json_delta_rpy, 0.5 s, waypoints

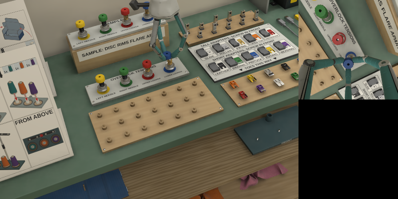R 179 -734 68, 0 0 -100, -78 -63 0, 22, tips 0 -18 199, 15 9 199, -15 9 199. Base. Camera 368 112 732, -10 -71 -70, -97 22 -9

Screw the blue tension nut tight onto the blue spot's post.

{"arm": {"position": {"x": -9.1, "y": -7.6, "z": -1.0}, "rotation": {"roll": 0.0, "pitch": -0.1, "yaw": 8.8}, "grip": 0.04, "thumb": {"thumb_x": 0.0, "thumb_y": 7.3, "thumb_z": -1.9}, "index": {"index_x": -9.3, "index_y": -5.0, "index_z": -3.1}, "middle": {"middle_x": 9.2, "middle_y": -5.4, "middle_z": -3.4}}, "base": {"forward": 0.0, "left": 0.1, "turn_left": 0.0}}
